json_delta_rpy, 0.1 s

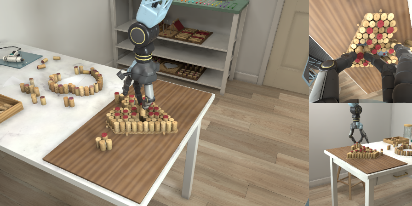R 656 -265 141, 2 -3 -100, 58 -82 3, 17, tips 0 -22 175, 30 96 176, 0 19 178, -30 100 175. Camera 534 640 722, 7 -84 -54, -99 -10 2

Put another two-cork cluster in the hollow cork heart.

{"arm": {"position": {"x": 1.0, "y": 0.2, "z": -3.2}, "rotation": {"roll": 0.0, "pitch": 0.0, "yaw": 0.5}, "grip": 0.01}}
